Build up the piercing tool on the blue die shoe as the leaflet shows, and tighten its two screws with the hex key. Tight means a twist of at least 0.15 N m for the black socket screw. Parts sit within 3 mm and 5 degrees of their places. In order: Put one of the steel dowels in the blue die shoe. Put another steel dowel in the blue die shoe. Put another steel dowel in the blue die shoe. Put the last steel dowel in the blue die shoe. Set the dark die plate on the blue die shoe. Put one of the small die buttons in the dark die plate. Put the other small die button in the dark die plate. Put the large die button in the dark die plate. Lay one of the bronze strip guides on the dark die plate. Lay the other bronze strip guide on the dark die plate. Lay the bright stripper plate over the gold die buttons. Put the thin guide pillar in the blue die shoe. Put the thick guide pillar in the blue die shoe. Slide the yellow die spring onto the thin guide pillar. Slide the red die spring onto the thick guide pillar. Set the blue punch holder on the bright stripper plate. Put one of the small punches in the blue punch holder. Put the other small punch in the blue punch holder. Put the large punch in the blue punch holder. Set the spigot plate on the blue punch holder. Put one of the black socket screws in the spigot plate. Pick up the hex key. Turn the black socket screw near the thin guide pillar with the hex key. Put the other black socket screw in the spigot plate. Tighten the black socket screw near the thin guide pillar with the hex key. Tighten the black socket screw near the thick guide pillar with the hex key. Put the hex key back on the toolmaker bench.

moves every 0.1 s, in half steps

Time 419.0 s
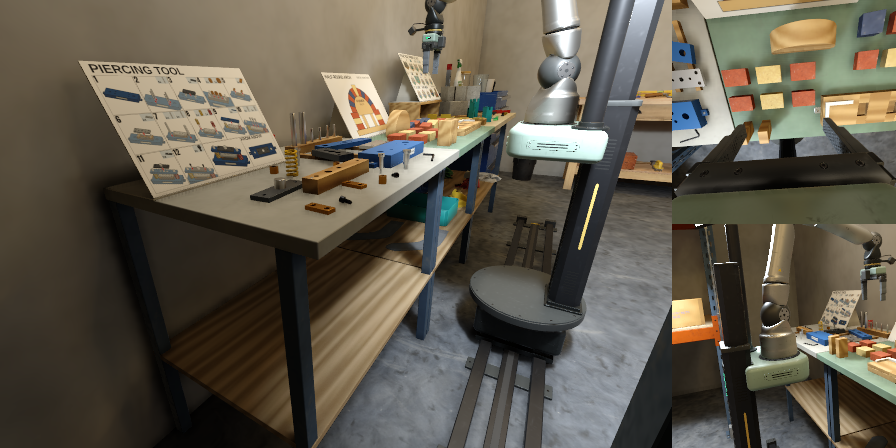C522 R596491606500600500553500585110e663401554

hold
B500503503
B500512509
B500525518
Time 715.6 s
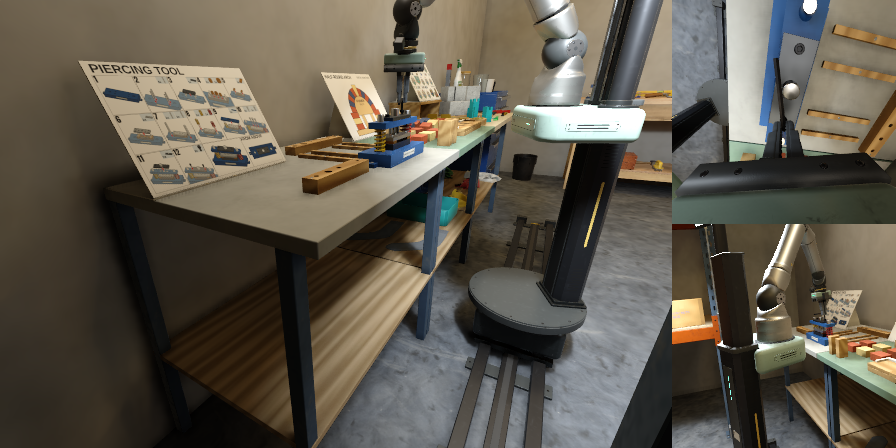C522 R554513517499600510405496530006e624401535

R504504503485542520500
R501504506476544510500
R499504508474544498500
R497504508478544488500
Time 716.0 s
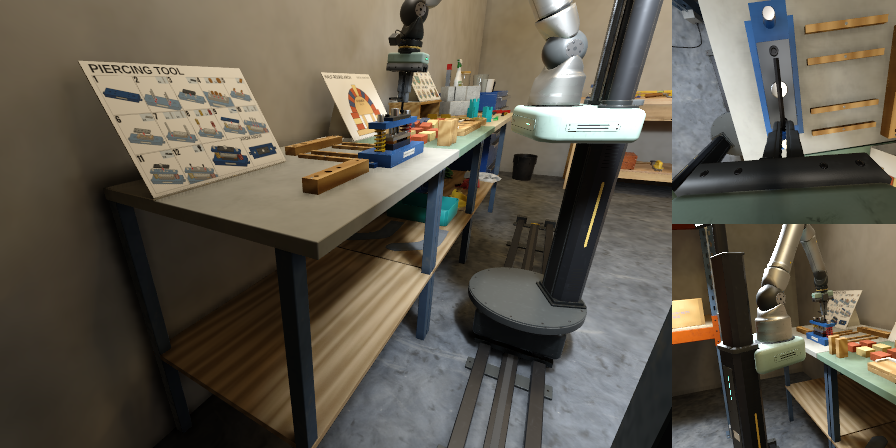C522 R554513518492600497420496560006e628399538

R495504505487544480500
R493504503496544475500
R494504501510544477500
R494502499519544485500
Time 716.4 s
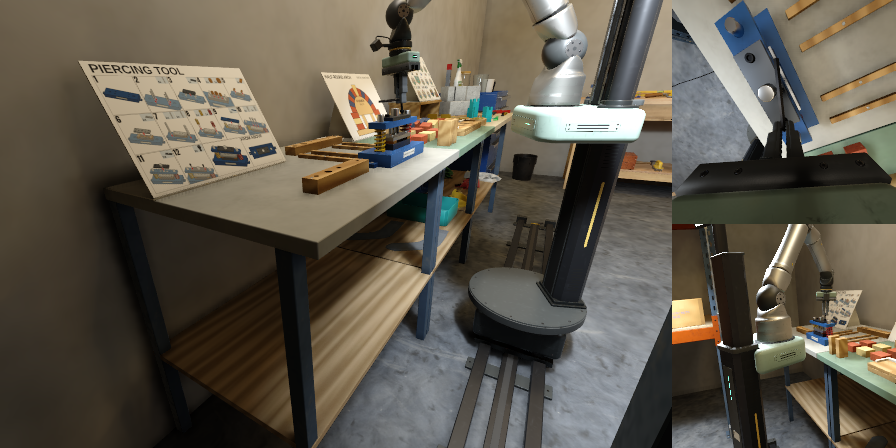C522 R553513519507600494445509583006e621403537

R496502497525544496500
R498500498523544506500
R500500498515544517500
R502500500504544523500
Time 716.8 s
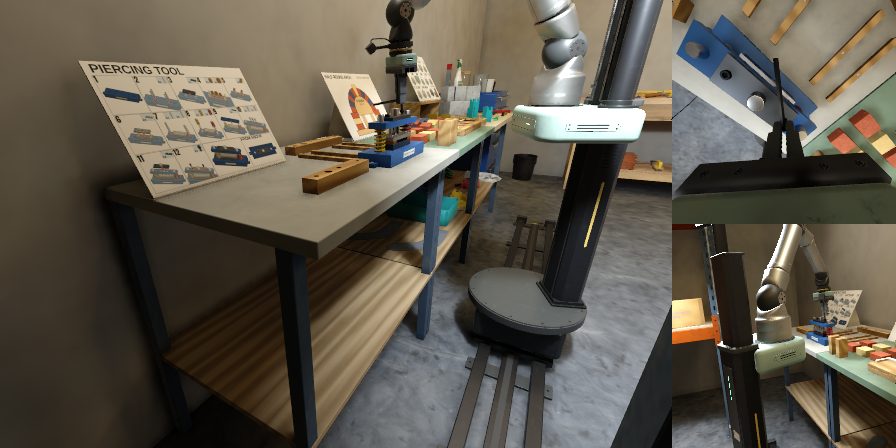C522 R553514518505600508476494597006e622403529

R502500502493544519500
R499500504488544510500
R499500504490544500500
R497500504495540495500
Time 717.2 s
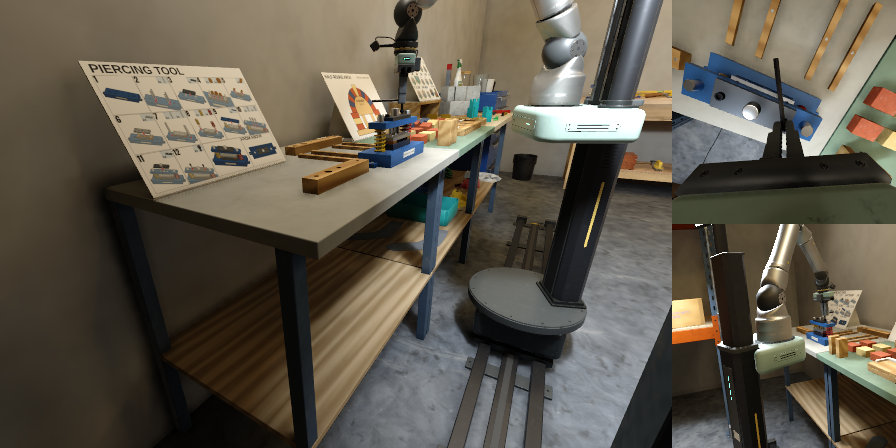C522 R553514519498600501511499599006e626401529

R498502502499524496500
hold
hold
R498502502500498500512
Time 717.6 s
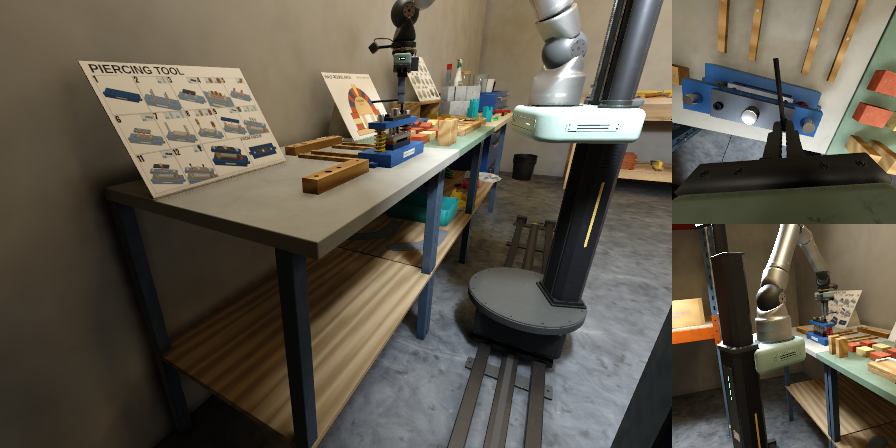C522 R553514519501600500522500598006e625401529

hold
hold
hold
R504500499
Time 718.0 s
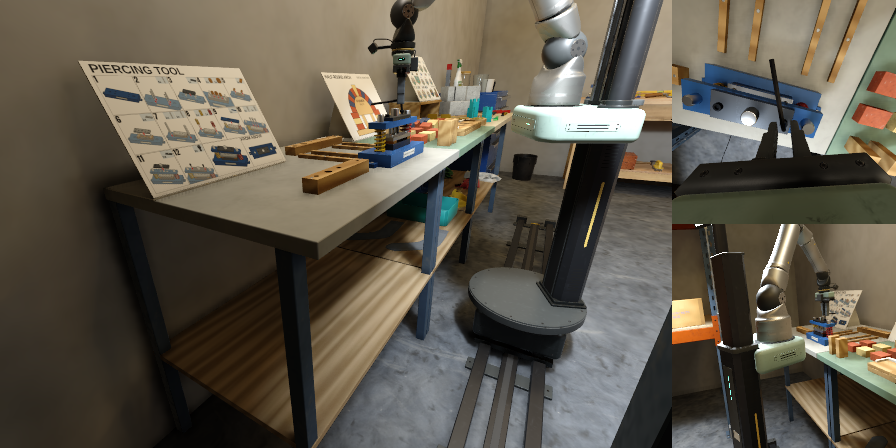C522 R553514519501600500521500598018e625401529

R512500498
R523500496500500502500
R532502493
R536504490
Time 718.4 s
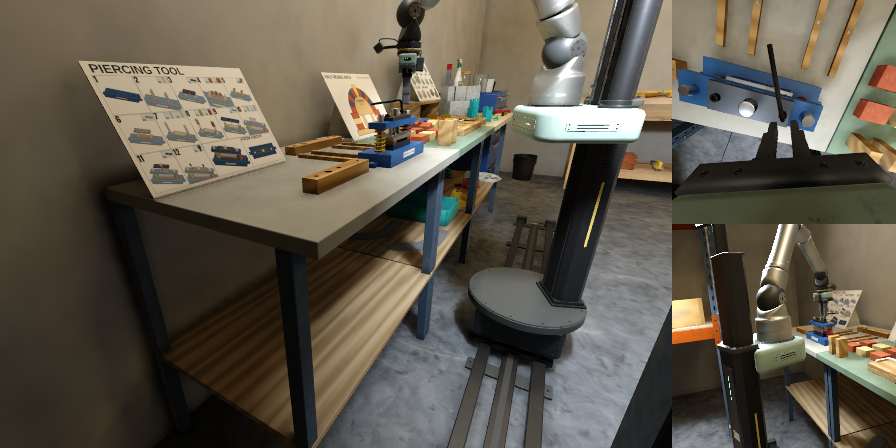C522 R558514518500600500521500598018e628399529

R524506480500494500500
R504504466500488500500
R479502456500484498500
R457502456500480498500
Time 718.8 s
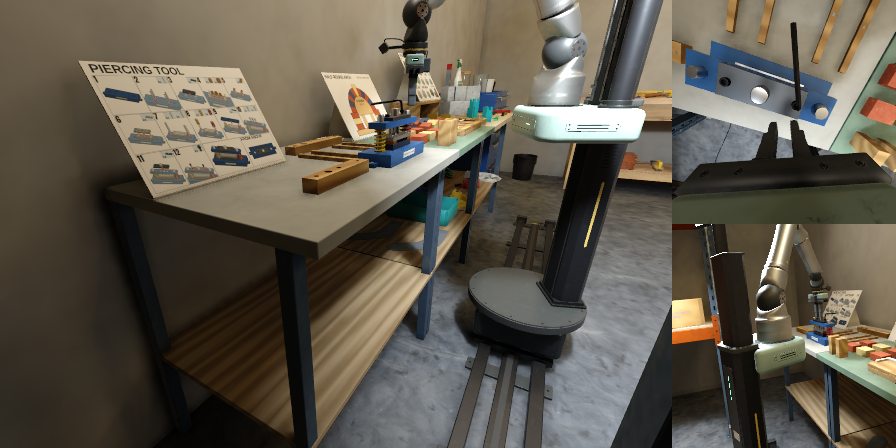C522 R559515511500600500513500599018e628400526

R437502477500478500500
R428500506500478500500
R437500540500478500500
R456500568500480502500
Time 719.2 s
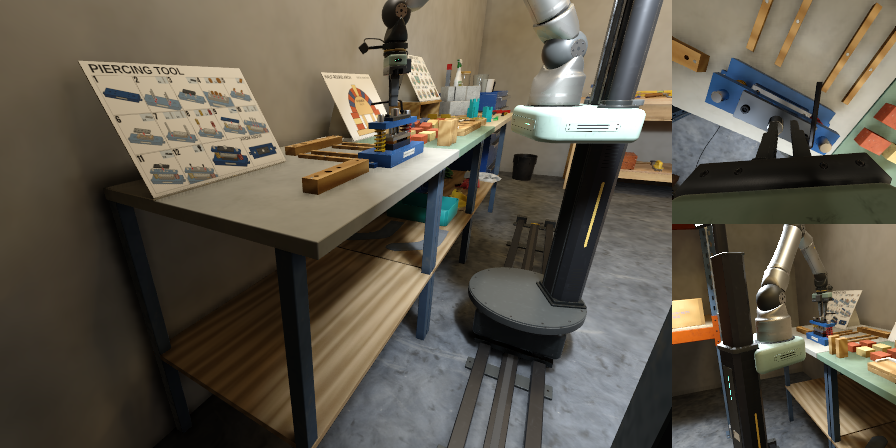C522 R544515512501600501496500600018e618407527

R489498579500480502500
R520500578500478500500
R548500563500478500500
R570500544500478500500
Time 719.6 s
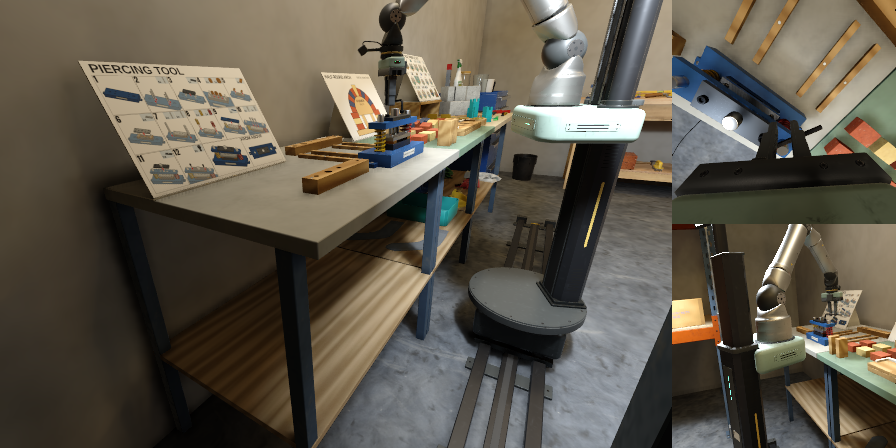C522 R548515528500600500480500598018e621404536

R579500511500478500500
R578500480500478500500
R563500450500480500500
R540498430500480500500
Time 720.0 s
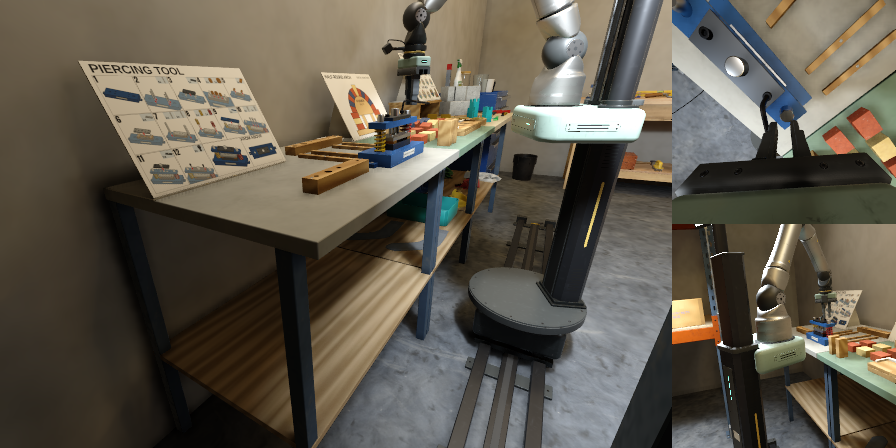C522 R564515525499600500464500593018e631397536

R509500420500478498500
R480500422500478498500
R450502437500478500500
R430500460500478500500
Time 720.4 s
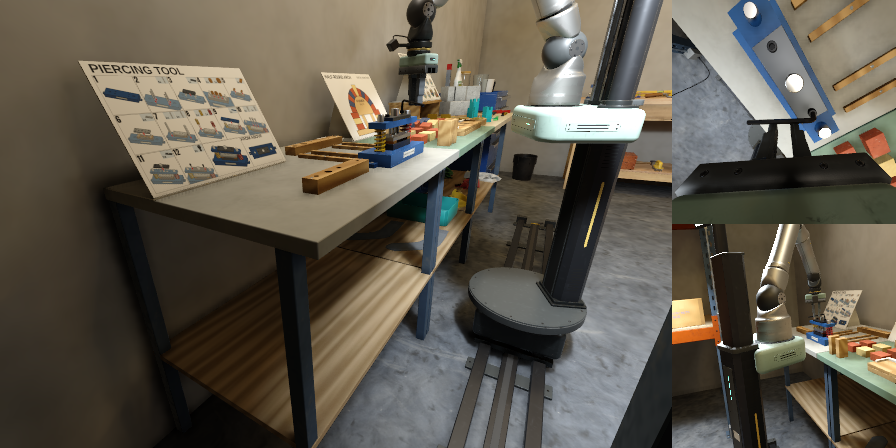C522 R560515509500600500448500586018e627399531

R420500491500478500500
R421500522500480500500
R439500553500480500500
R460500572500478500500
